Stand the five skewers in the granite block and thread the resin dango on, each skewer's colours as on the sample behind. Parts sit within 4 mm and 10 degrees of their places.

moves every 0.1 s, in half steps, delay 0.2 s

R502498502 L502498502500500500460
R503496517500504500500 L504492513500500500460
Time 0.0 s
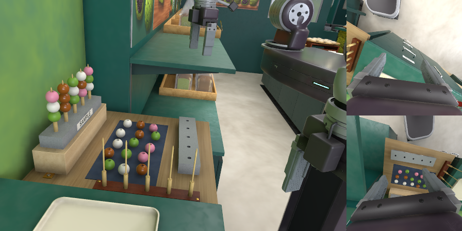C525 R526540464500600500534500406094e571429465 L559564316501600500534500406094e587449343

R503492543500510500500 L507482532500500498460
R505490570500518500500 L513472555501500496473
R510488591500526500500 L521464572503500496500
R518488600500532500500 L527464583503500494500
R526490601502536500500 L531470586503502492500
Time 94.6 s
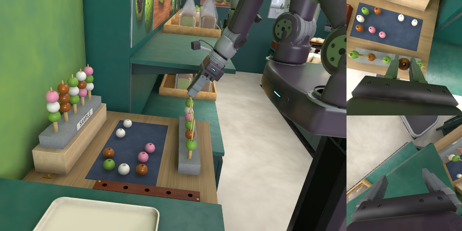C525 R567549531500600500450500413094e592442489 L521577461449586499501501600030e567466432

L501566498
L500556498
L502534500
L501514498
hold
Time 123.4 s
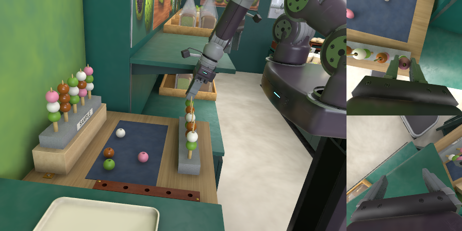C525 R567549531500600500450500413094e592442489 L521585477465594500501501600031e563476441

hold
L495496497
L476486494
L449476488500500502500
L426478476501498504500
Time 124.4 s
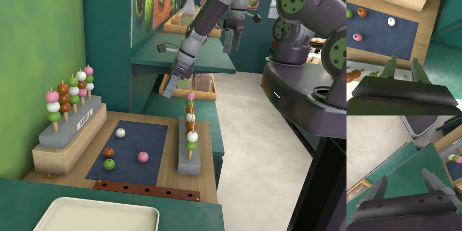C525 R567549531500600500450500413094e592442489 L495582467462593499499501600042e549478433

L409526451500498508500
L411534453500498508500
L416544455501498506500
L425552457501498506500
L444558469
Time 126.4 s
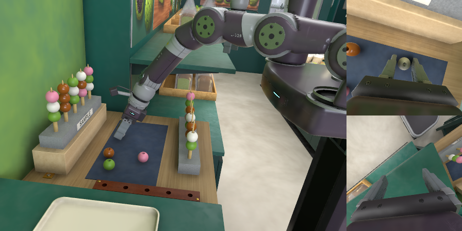C525 R567549531500600500451500413094e592442489 L461616450456590498497501600042e529515425

L502498500500500500460
L501498498502500500460
hold
L501496498500500500500
hold
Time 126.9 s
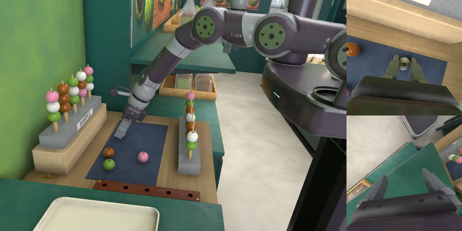C525 R567549531500600500450500413094e592442489 L461616450456590498497501600030e529515425

L502498500
hold
hold
L506470499
L510440499
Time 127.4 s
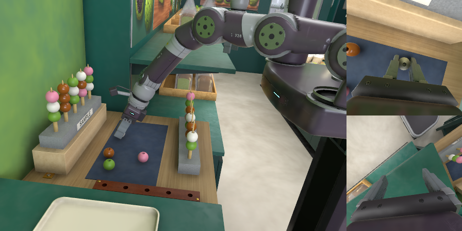C525 R567549531500600500450500413094e592442489 L461616450456590498497501600030e529516425

L521418501
L536408503
L550410504500502498500
L562418507
L572424508
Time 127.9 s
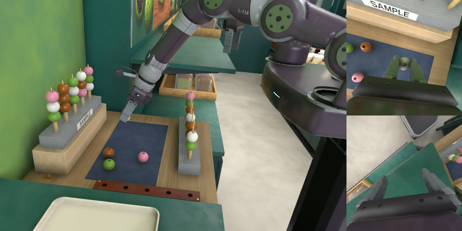C525 R567549531500600500450500413094e592442489 L467598451455589499498500600030e532499425

L579432509
L585440509
L589448510498502499500
L592452511
L596458512
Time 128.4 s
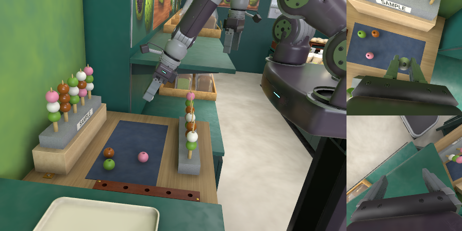C525 R567549531500600500450500413094e592442489 L489578455455589499500501600030e548473426

L599466514
L598476512500502498500
L594488511
L581502510e539486517
Re500504500 L551516505e520498520
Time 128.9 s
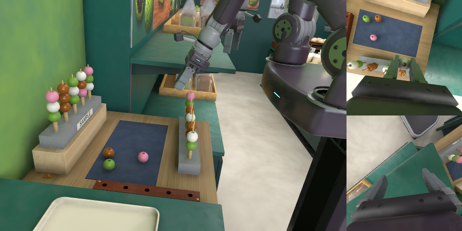C525 R567549531500600500451500413094e592442489 L514570460455589500501501600030e564462427

L519524501e502510516
L504516499e498510507
Le500502502
hold
hold
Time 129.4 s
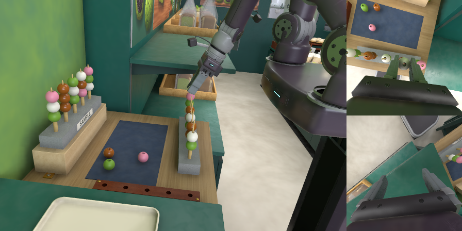C525 R567549531500600500450500413094e592442489 L521573461456590500501501600030e566463430

L501510498
L501524498
L500534498
L500540498
L501538498
L501532498
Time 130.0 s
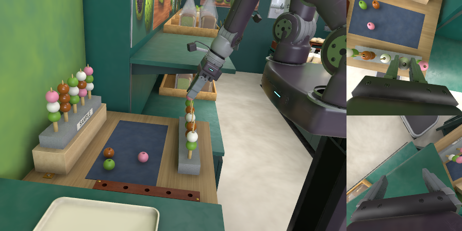C525 R567549531500600500450500413094e592442489 L521579461456590499501501600030e564468434

L502516500
hold
L501498498
hold
hold
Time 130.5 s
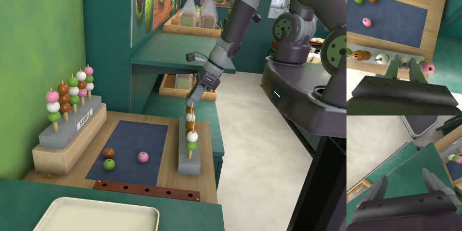C525 R567549531500600500450500413094e592442489 L521585461456590500501501600030e563471436

L502498500500500500512
hold
hold
hold
L497496497
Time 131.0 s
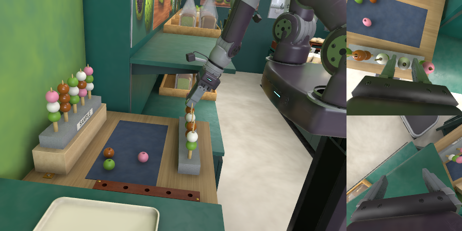C525 R567549531500600500450500413094e592442489 L521585461456590500501501600042e563471436

L480484495
L460472490
L443474469500498500500
L430486446
L426496430500496502500
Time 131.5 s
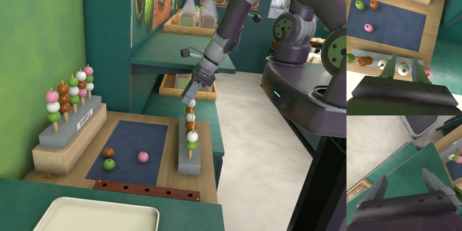C525 R567549531500600500450500413094e592442489 L513581458456590499501501600042e559469431

L429502425500496502500
L431506425500496500500
L434510426500494500500
L435514424500494502500
L437516423500494502500
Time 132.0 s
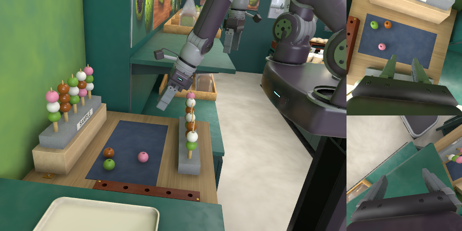C525 R567549531500600500450500413094e592442489 L493582439456590498497501600042e546470420

L437518423
L437522423499496502500
L437526425499494502500
L437530425500494500500
L442538428500496500500
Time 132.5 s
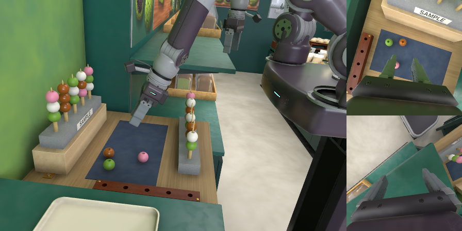C525 R567549531500600500450500413094e592442489 L477588420456590496493501600042e536475410

L448546435500496502500
L461552454
L476550471
L491538488499498502500
L500526498
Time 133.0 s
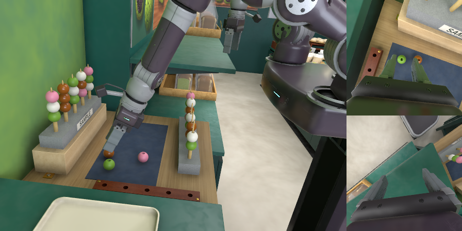C525 R567549531500600500450500413094e592442489 L464600404456590495490500599042e524487399

L502514501
L502504500500500500500
hold
hold
L502526500
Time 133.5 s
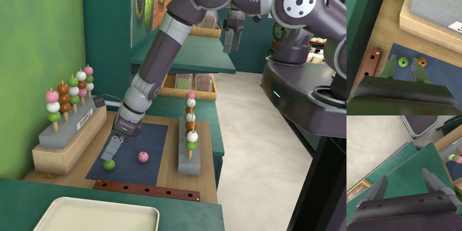C525 R567549531500600500450500413094e592442489 L463605403456590494489501599042e523494399

L500550500
L500548500
L501532498
L504516499
L502504500
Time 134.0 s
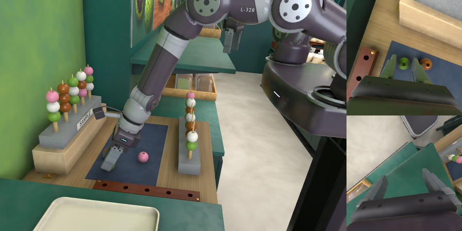C525 R567549531500600500451500413094e592442489 L463615403456590494489501599042e521503399

hold
L501498498500500500460
L501498498500500500460
L502498500500500500460
L502498500500500500490
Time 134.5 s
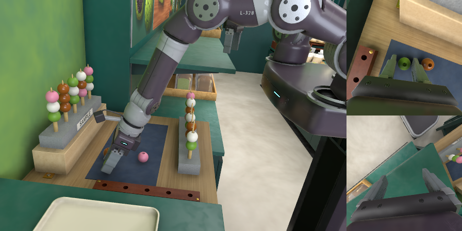C525 R567549531500600500450500413094e592442489 L463616403456590494489501599031e521504399

L501498498500500500490
L501498498502500500490
hold
L502498500500500502500
hold
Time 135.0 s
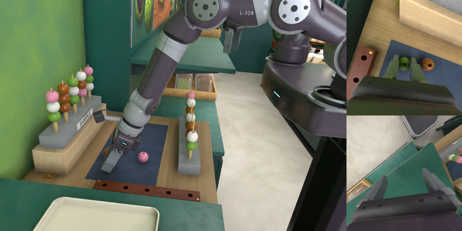C525 R567549531500600500450500413094e592442489 L462616403456590495489500599031e521503399

hold
L506466500
L511432503500502500500
L524412514
L541408524500504498500
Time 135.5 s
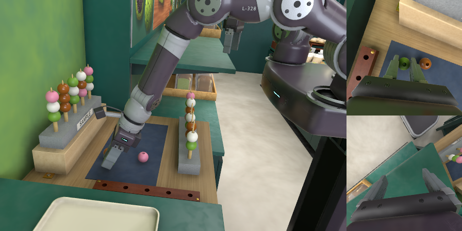C525 R567549531500600500450500413094e592442489 L463609404455589495489500599031e523497399

L556410533
L566418541500504498500
L572430548500506500500
L577438550500506500500
L582444553501504498500
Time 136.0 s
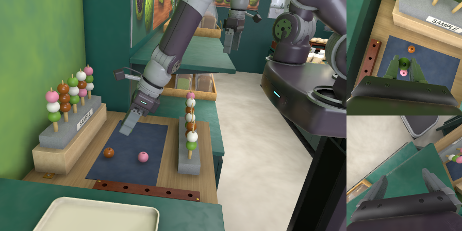C525 R567549531500600500450500413094e592442489 L477586414455589496493501600031e536474404

L587450556501504498500
L589458558500506498500
L589462558500506500500
L590468560500504500500
L590476560500504498500
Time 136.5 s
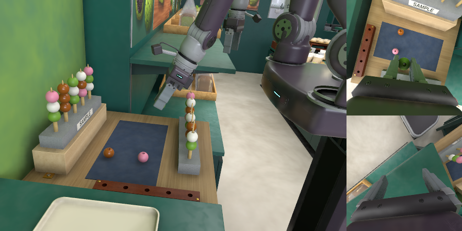C525 R567549531500600500450500413094e592442489 L498574428455589498498501600031e550462410

L585488559501504498500
Re500502500 L578502554501504498500e539494540
L550516533
L521524511
L506516500
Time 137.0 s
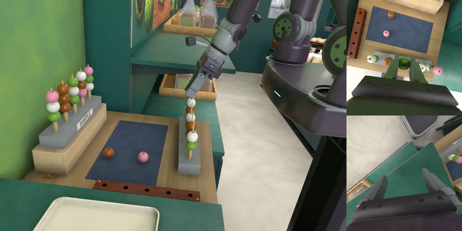C525 R567549531500600500450500413094e592443489 L519570444455589500501501600031e564457419

hold
hold
hold
L502508500
L502516501
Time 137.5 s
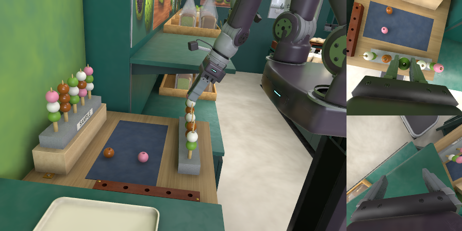C525 R567549531500600500450500413094e592443489 L521573445455589500501500600031e565459422

L502520500500500502500
L501522498
L501530498
L501538498
L500534498
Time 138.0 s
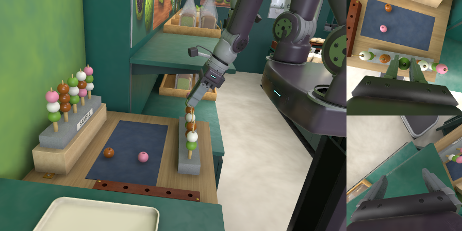C525 R567549531500600500450500413094e592443489 L521580445455589500501500600031e563464425

L500520498
L501508498
hold
hold
hold
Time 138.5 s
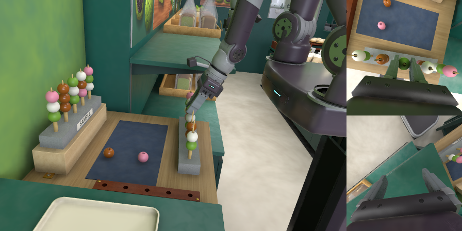C525 R567549531500600500450500413094e592443489 L521585445455589500501500600031e561468427

L500498498500500500511
hold
hold
hold
L498496499
L476486494
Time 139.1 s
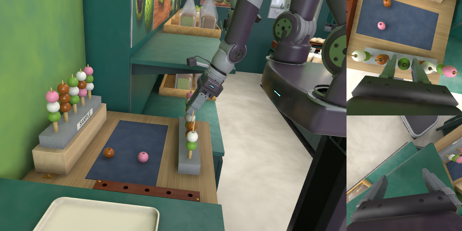C525 R567549531500600500450500413094e592443489 L521585445455589500501500600042e561468427

L449476486
L424478476
L406486464500498500500
L400498458
L400506456
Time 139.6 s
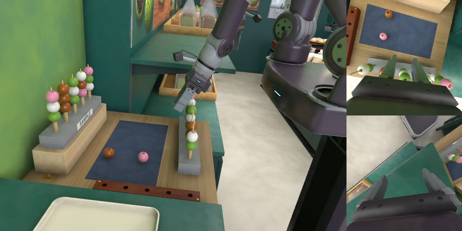C525 R567549531500600500450500413094e592443489 L505581440455589500501500600042e553467421

L402512455500498502500
L403516453
L405524452500498500500
L409532453500498500500
L414542454
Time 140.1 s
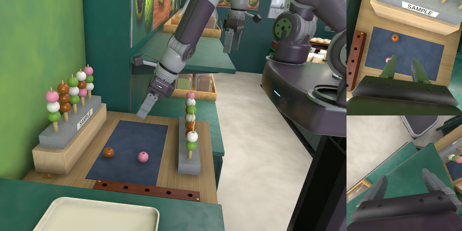C525 R567549531500600500450500413094e592443489 L478586428456590499499501600042e536475412

L419552459500498502500
L438558468
L462558481
L482546492
L493530498
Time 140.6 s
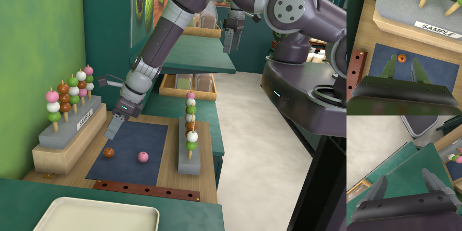C525 R567549531500600500450500413094e592443489 L460601418456590498498501600042e524492406

L500514500
hold
hold
hold
L502528500
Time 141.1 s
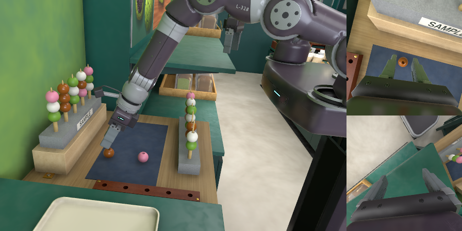C525 R567549531500600500450500413094e592443489 L459605418456590498498501600042e522496407

L502554500
L501550498
L501532498
L501516498
hold
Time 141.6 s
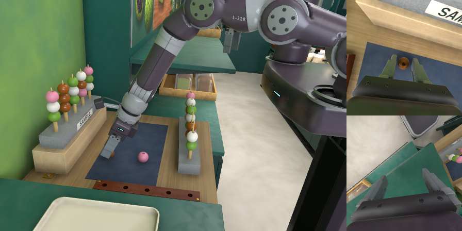C525 R567549531500600500451500413094e592443489 L459615418456590498498501600042e521505407

hold
L502498500500500500460
L502498500500500500460
L502498500500500500470
L501498498
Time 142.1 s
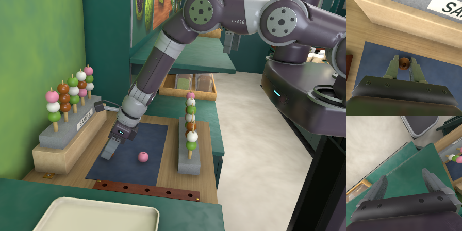C525 R567549531500600500450500413094e592443489 L459616418456590498498501600031e521506407

hold
hold
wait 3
L506470499
L510438499
L525418502
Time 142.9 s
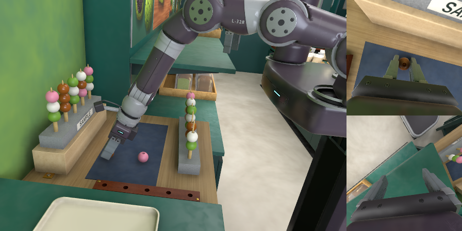C525 R567549531500600500450500413094e592443489 L459615418456590498498501600031e521506407

L540410504
L557412506500502500500
L570418507
L579428509
L585436509
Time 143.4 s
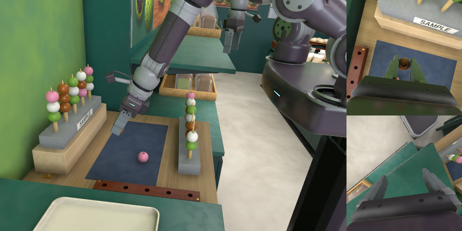C525 R567549531500600500450500413094e592443489 L469590420455589499499500600031e531480407

L589442510500502498500
L594450511
L596456512
L599462514500502498500
L601468515
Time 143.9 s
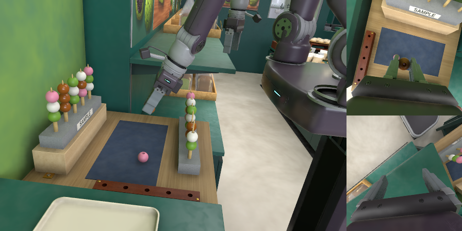C525 R567549531500600500450500413094e592443489 L493575424455589500500500600031e549463408

L601476513
L596490512
L585504509
L553516505
L521522501
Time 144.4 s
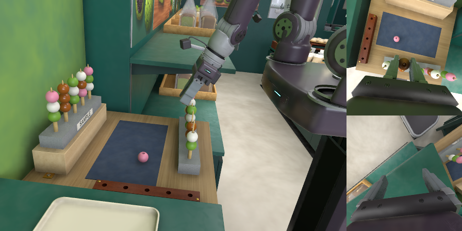C525 R567549531500600500450500413094e592443489 L518570429455589500501501600031e566456409

L506516499
hold
hold
hold
L501510498
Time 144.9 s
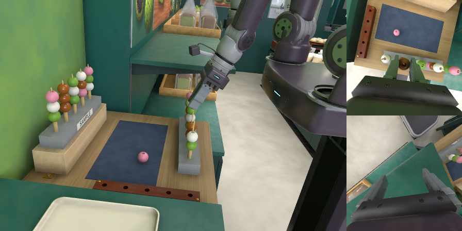C525 R567549531500600500450500413094e592443489 L521574429455589500501500600031e566458410

L500524498
L500536500500502500500
L500542500
L501538498
L501530498
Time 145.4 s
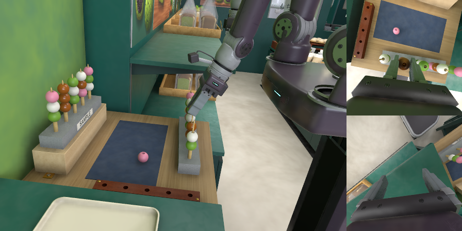C525 R567549531500600500450500413094e592443489 L521580429455590500501501600031e564462412

L501516498
hold
hold
L501500498500500500512
hold
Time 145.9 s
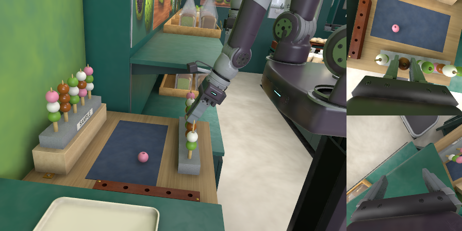C525 R567549531500600500450500413094e592443489 L521585429455589500502500600031e563468413

hold
hold
L497496497
L478488493500498500500
L453482487500496500500
L429490479500494500500
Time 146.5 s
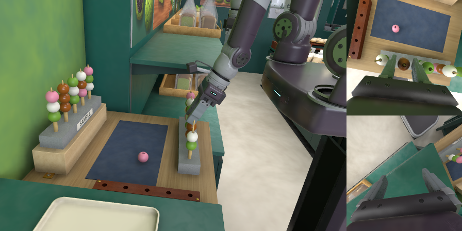C525 R567549531500600500450500413094e592443489 L519584429455589500501501600043e562468413

L412504469500494500500
L408518464500492500500
L414532462500490502500
L423548464500492502500
L434562469500492502500
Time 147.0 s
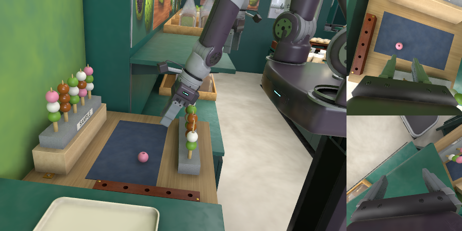C525 R567549531500600500450500413094e592443489 L498586422456590497495501600043e550470410

L457564478500494502500
L480560487500496502500
L495544495
L500526500
L502512500
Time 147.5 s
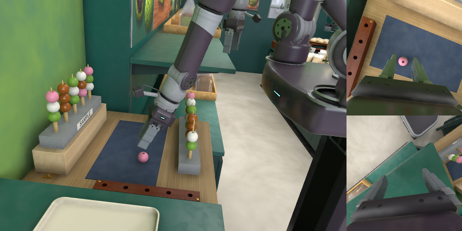C525 R567549531500600500451500413094e592443489 L486604416456590495489501599043e537488408

hold
hold
hold
L502526500
L502552500
L501550498
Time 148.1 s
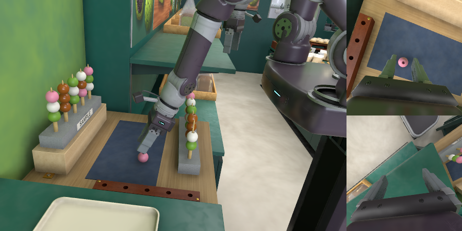C525 R567549531500600500451500413094e592443489 L486605416456590495489500599043e537490408

L501532498
L502516500
L504504499
hold
L501498498500500502460
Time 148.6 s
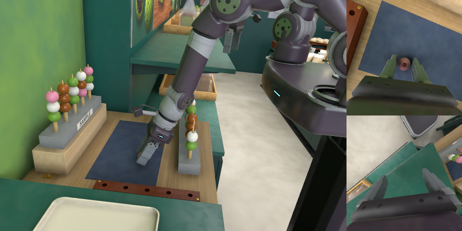C525 R567549531500600500450500413094e592443489 L485616416456590495489500599043e536500408

L501498498500500500460
L502498500500500500470
hold
hold
L501498498
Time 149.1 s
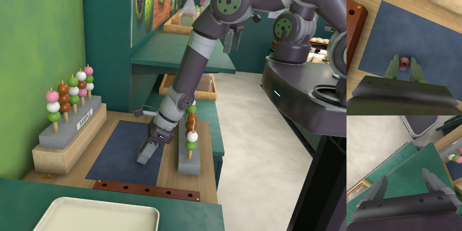C525 R567549531500600500450500413094e592443489 L486616416456589495489500599030e536500408

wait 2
L504468499
L506436499
L515414496500504500500
L526404495500506500500
L538402494500506498500
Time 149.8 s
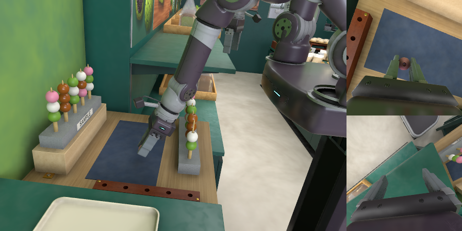C525 R567549531500600500450500413094e592443489 L486607416455589495490500599030e537494408

L548406494498506499500
L558412493498506500500
L568418493500506500500
L578428490500506498500
L586438488500506498500
